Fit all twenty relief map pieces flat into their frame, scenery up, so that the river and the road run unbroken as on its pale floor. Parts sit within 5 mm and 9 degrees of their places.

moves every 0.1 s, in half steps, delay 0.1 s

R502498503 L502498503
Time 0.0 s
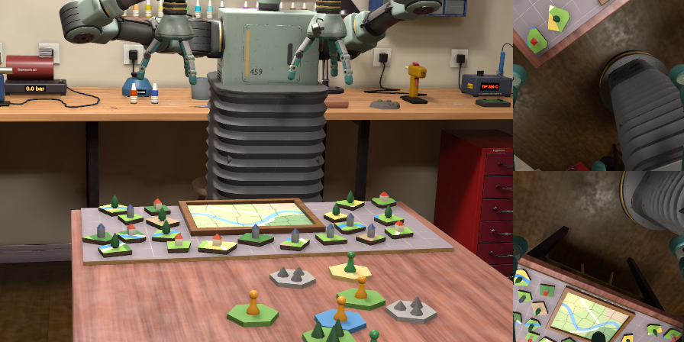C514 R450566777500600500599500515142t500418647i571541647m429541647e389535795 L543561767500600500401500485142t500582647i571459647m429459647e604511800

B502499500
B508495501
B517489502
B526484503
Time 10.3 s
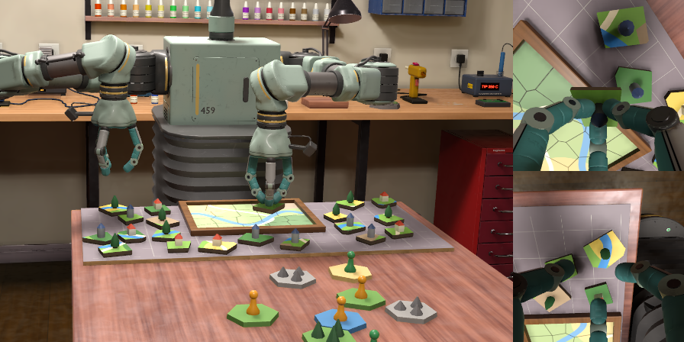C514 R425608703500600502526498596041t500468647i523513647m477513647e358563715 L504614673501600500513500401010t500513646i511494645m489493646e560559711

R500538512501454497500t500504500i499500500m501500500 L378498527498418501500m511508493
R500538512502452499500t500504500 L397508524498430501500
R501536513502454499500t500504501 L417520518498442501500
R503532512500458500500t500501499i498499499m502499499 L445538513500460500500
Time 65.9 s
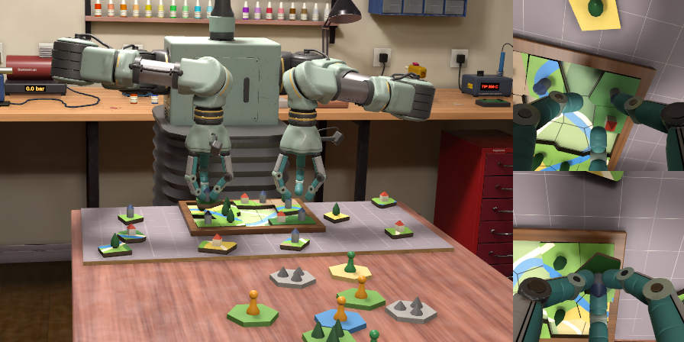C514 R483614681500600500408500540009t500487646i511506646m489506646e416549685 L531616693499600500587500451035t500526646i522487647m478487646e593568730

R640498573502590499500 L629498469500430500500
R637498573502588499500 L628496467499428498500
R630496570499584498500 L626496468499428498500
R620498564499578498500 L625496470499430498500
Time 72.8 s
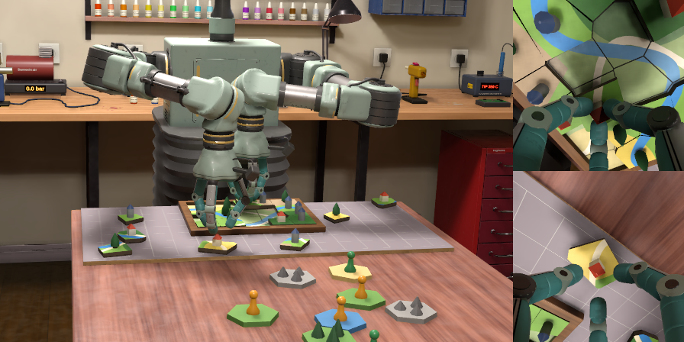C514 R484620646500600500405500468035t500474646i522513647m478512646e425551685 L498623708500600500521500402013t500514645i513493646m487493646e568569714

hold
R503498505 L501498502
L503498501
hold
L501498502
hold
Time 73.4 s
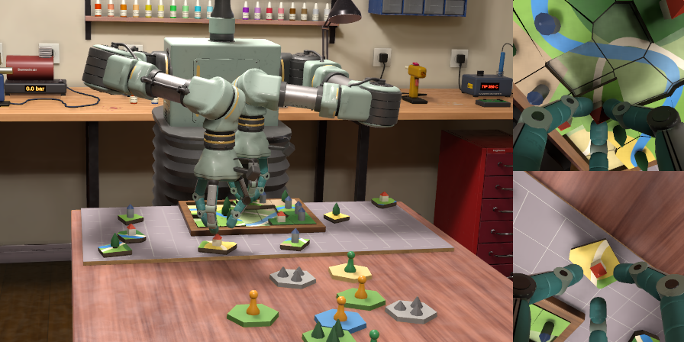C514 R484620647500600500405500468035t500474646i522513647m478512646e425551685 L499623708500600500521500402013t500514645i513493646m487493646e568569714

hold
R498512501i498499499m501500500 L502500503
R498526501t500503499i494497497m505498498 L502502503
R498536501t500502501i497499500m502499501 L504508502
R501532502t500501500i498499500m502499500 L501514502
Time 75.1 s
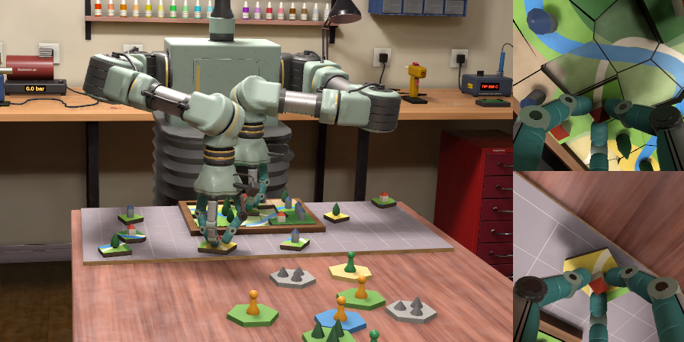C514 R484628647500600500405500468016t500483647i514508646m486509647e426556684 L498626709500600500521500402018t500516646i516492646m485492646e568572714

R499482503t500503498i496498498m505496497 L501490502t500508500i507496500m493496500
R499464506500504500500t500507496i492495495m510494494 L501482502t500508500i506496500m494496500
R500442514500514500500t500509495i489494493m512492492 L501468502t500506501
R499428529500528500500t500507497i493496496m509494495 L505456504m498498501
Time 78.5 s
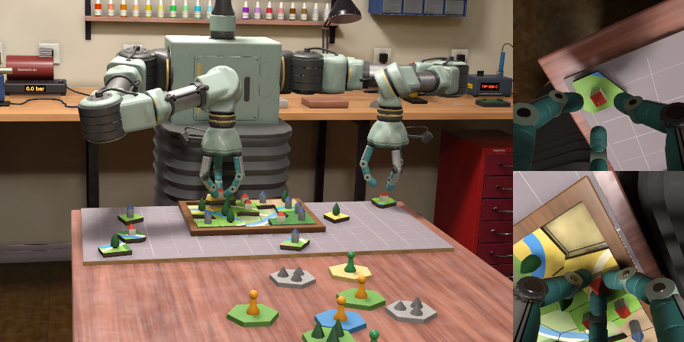C514 R482623717500600500575500567013t500484646i512507645m487507646e422577685 L579620740500600500533500406036t500526647i522487646m478487647e624563794

hold
R499498503500498500500 L499512503t500497500i499500501m503502500
R499502503498498501500 L499526503499500498500t500497499i498501500m503502499
R499506503 L500534504t500494498i493504498m508504497
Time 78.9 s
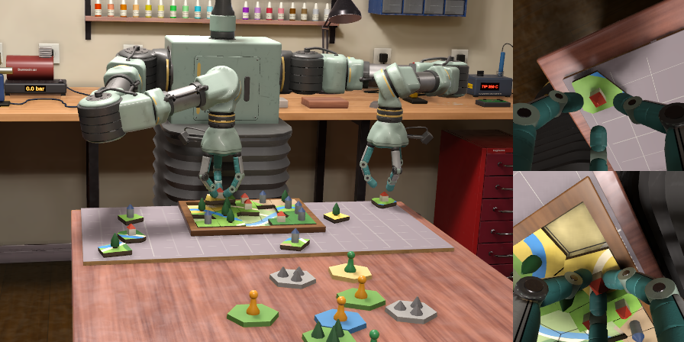C514 R483623717500600500574500567013t500484646i512507645m487507646e422577685 L579623740500600500533500406031t500523646i521488646m480489646e624564794

R498512501498498501500 L498532504t500499499i498501499m502501499
R498516501 L499524503t500496499i495503498m505503498
R499516503 L497516502t500502501i502499501m498499501
R499512503 Lt500498499i497502499m502501499
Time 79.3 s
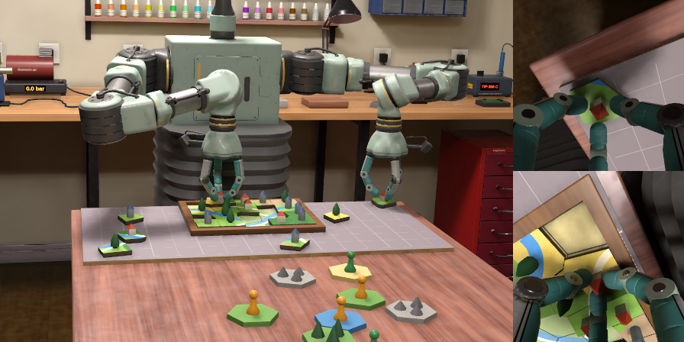C514 R483625717499600499573501568013t500484646i512507645m487507646e422578685 L579627740500600500533500406023t500521645i518490645m484491645e624565794

Ri497497498 L498502501t500502501i502499501m497498501
Lt500501501i501499501m497499501
hold
hold
hold
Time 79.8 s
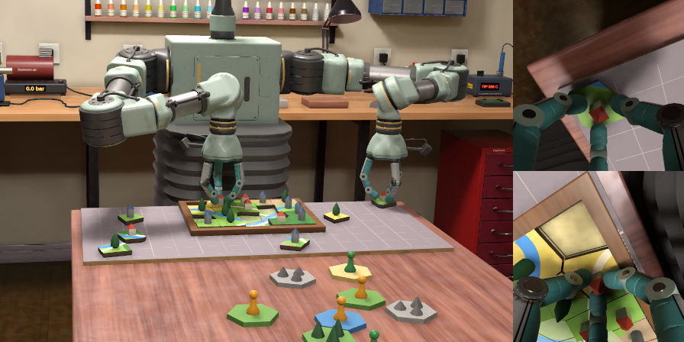C514 R483626717499600499574501568013t500484646i512507645m487507646e422579685 L579628740500600500533500406028t500522647i519489646m481489646e624565794

R498496501t500504498i498499499m504496497 Lt500495500i496502500m506503500
Rt500501500i499500500m501500500 L498498501m508504500
Rt500499500i501501500m499501500 Lt500495500i496502500m504502500
R498496501t500497500i503501500m498501500 Lt500495500i496502500m504502500
Rt500496500i504502500m497501500 Lt500495500i496502500
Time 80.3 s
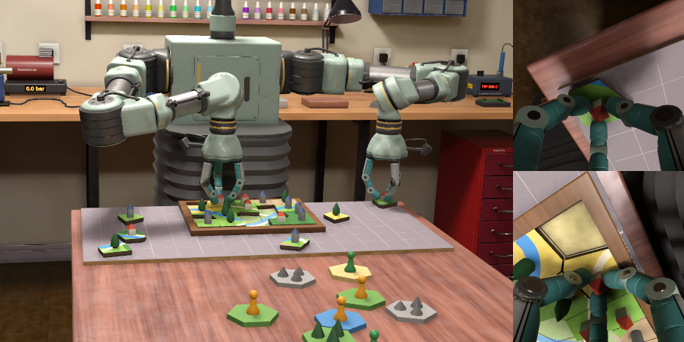C514 R483626717499600499573501568017t500482646i513508645m485508646e422579685 L579628740500600500533500406017t500516647i515491647m486492646e624565795

R498496501t500492500i507504501m492504500 L497496502t500499500i499501500m501500500
R498492501i507504501 L497484502t500497498i494503497m506503497
R498484501i506503501 L493466500t500492496i489506494m511506494
R497468502 L483444492t500490494i486508492m514508492
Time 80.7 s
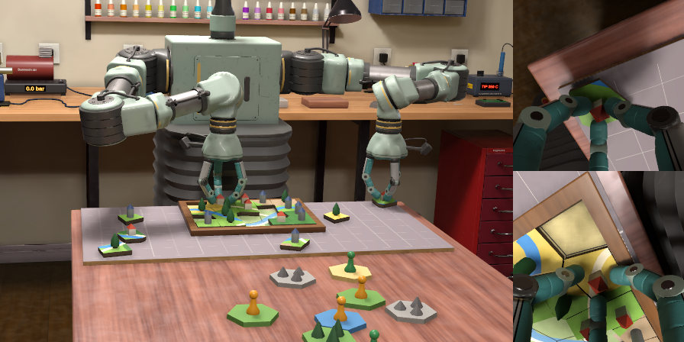C514 R483625717499600499574501568033t500475646i520512646m478512646e422578685 L579626740500600500533500406014t500515646i514492646m487493646e624565794

R493456500500496500500i502501500m499501500 L466432483m512507493
R484454493500484500500i501501500 L443434469500502500500i487507493
R472462485500470500500 L420446458500504500500t500492496
R454476475500450500500 L399466443500506500500
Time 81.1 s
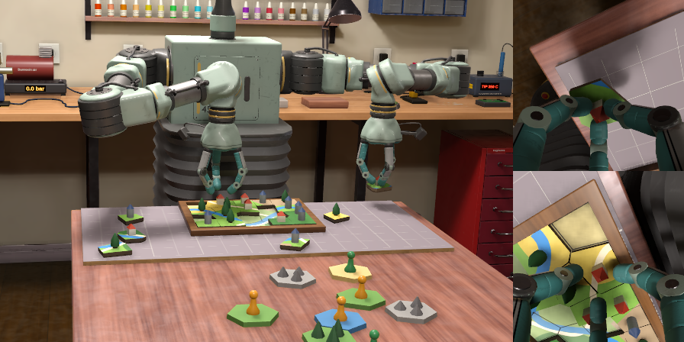C514 R480618715499600499566501575035t500474646i522513646m477513646e420572684 L570615735500600500532499405013t500514645i514492646m488494646e623563783

R439486467502434499500 L383482436500506500500
R429494462503424501500 L375492432500506500500
R426496461501422502500 L372496431500506500500
R426496461500420500500 L372498431500506500500
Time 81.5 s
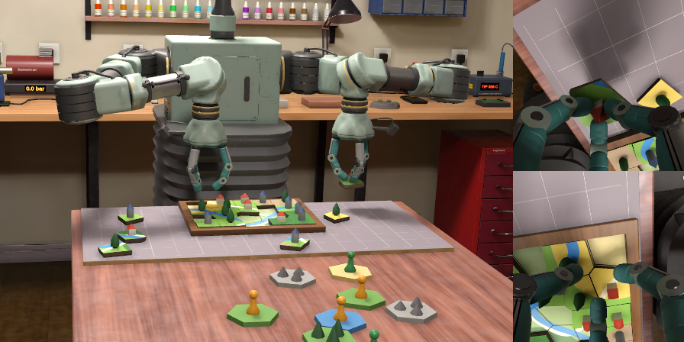C514 R469617709499600500529500596035t500474646i522513646m477513646e406566686 L549614723501600500529500404013t500514645i514492646m488494646e613563756

R427498463500420500500 L372498431498506501500
R428498460500418500500 L372498431498506501500
R428498460500418500500 L372498431498506501500
R428498460500420500500 L374498430500506500500
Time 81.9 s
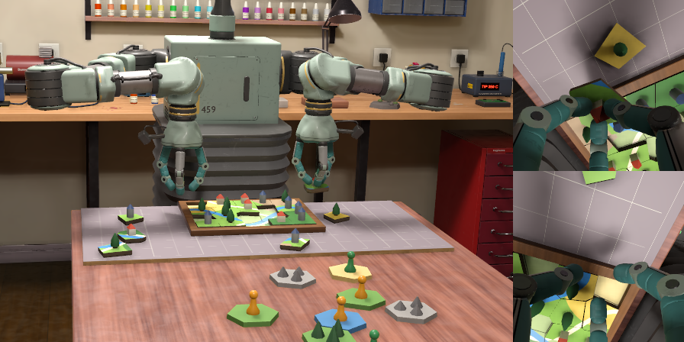C514 R457617702500600500483500598035t500474646i522513646m477513646e390561691 L528614711501600500525500403013t500514645i514492646m488494646e597564733

R428498460500420500500 L375498432500506500500
R429498462500420500500 L381496433500508500500
R429496462500418500500 L388498438
R429498462500420500500 L403508447498506501500
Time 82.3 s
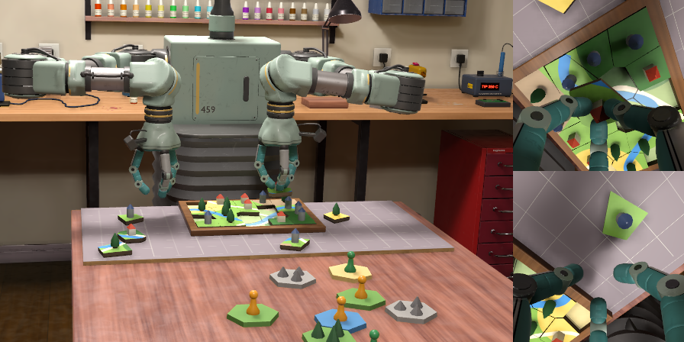C514 R445617695500600500440500580035t500474646i522513646m477513646e376557699 L508614700501600500522500402013t500514645i514492646m488494646e577563718

R433502464500422500500 L422520459
R446508470500436500500 L448540473
R460512478500452500500 L472550485
R478510488498472501500 L489540493
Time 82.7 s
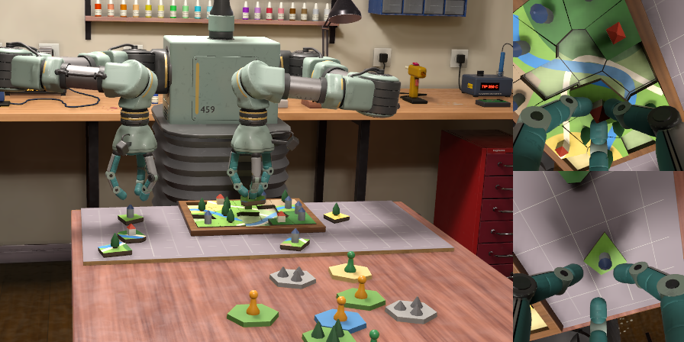C514 R436619690500600501418500557035t500474646i522513646m477513646e368555705 L499619695501600500520500402013t500514645i514492646m488494646e566566713

R491504496498486501500 L497522499
R498500501
hold
hold
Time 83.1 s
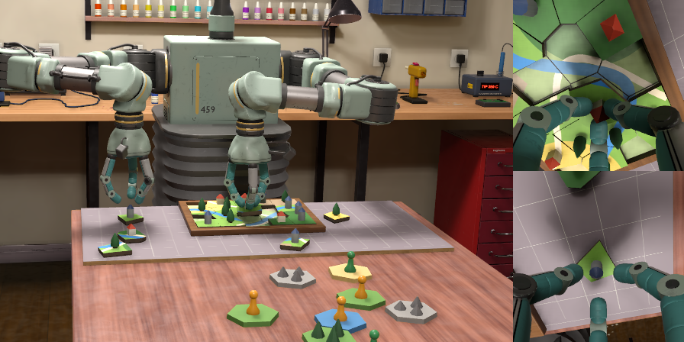C514 R435620689500600500414500551035t500474646i522513646m477513646e367556706 L499623695501600500520500402013t500514645i514492646m488494646e566568713

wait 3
R504496502 L504498502
R507496503
L504498502
hold
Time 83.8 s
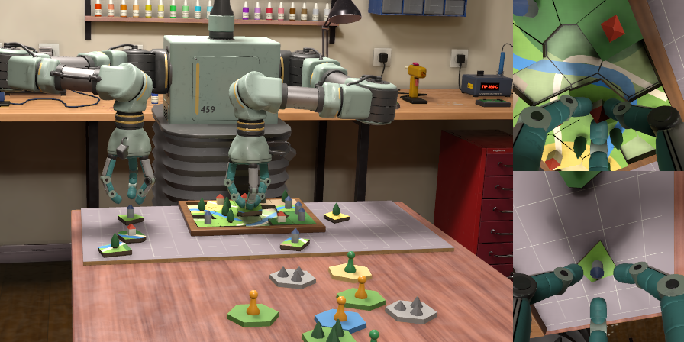C514 R435620689500600500414500552035t500474646i522513646m477513646e367556706 L499623695501600500520500402013t500514645i514492646m488494646e566568713

hold
hold
R499512503t500505500i496498500m504498500 L502498503500494500500
R499526503 L505500504503490501500
R499534503t500501499i498499499m502499499 L505506504503490501500
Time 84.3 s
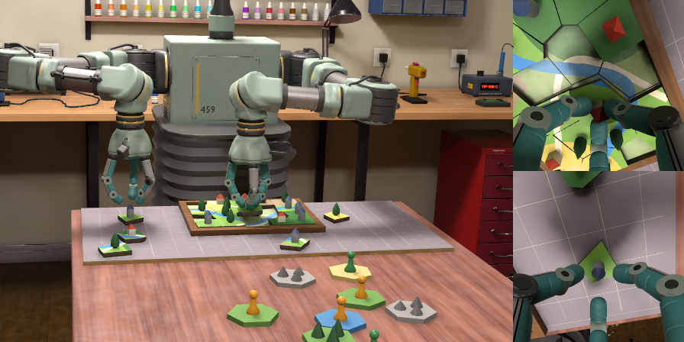C514 R435622690500600500414500552028t500478646i519511647m480511647e367557705 L499623695501600501524500403013t500514645i514492646m488494646e566568713

R501532502t500505498i493496497m507496497 L502512503t500492497i486507492m512506493
R501524502t500502499i498499499m502499499 L499516503
R501516502t500505499i494497498m506497498 L495518503
Rt500507497i491495496m509495496
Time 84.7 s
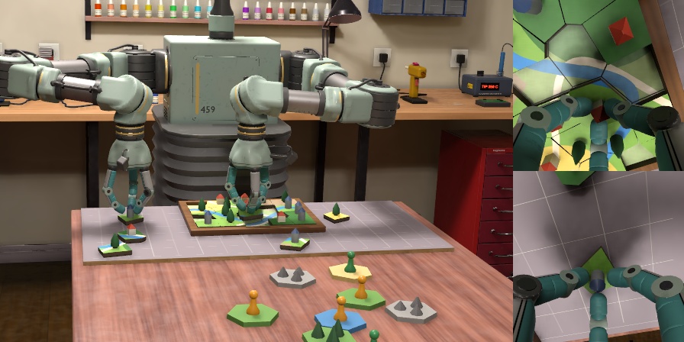C514 R435627689500600500414500552018t500482645i515509644m485509644e367559705 L499626695500600501525501403013t500514646i514492646m488494646e566570713

Rt500508497i490494495m510494495
Rt500496502i505503503m495503503
Rt500493503i509505504m492505504
Rt500492504i509505505m491505505
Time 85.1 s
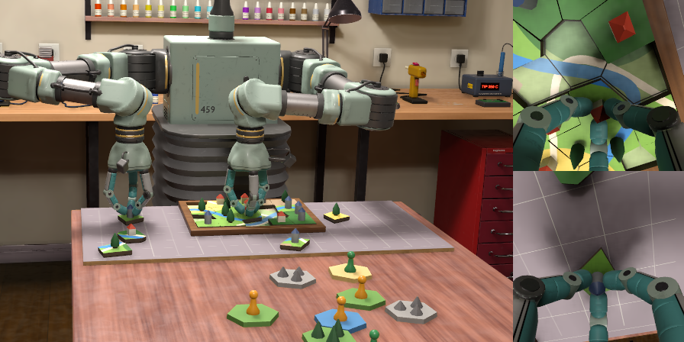C514 R435627689500600500414500552020t500481645i515509645m485509645e367560705 L499626695500600501525501403013t500514646i514492646m488494646e566571713

Rt500497502i504502502m496502502
R501498502t500505500i496498500m504497500 Lt500496498i493503497m506503497
Rt500507499i494496499m506496499 Lt500501500i499500500m501500500
R501500502t500507499i494497499m506497499 L502496503t500502500i501499500m499499500
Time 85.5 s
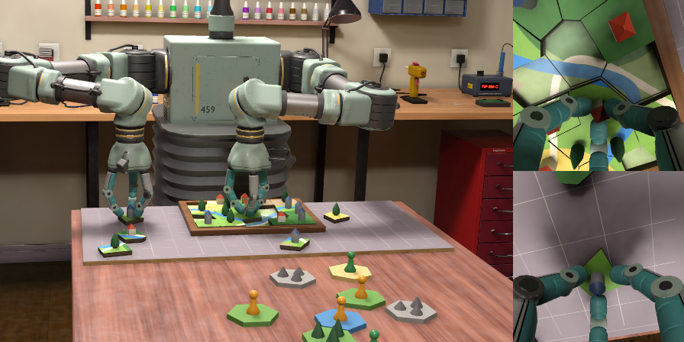C514 R435627689500600500414500552020t500482647i516509647m484509647e367560705 L499626695500600501525501403014t500515646i514492646m487493646e566571713

Rt500505500i495497500m505497500 Lt500503500i502499500m498499500
Rt500503500i498499500m503499500 Lt500503500i503498500m497498500
Rt500503498i495497497m505497497 Lt500508500i507496500m492495500
R502490503t500506496i491495494m509495494 L501494502t500508500
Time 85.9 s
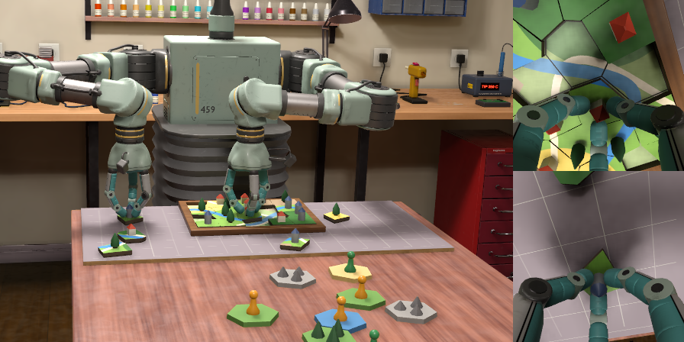C514 R435627689500600500414500552011t500486646i512507646m488507646e367560705 L499626696500600501525501403027t500522646i519489646m482490646e566571713

R502476503t500509495i489493493m512493493 L501488502
R511456503t500507497i492496496m509495495 L501476502m497498500
R522438501500504500500t500506498m508495496 L503460501
R542434502500508500500 L506454491500504500500
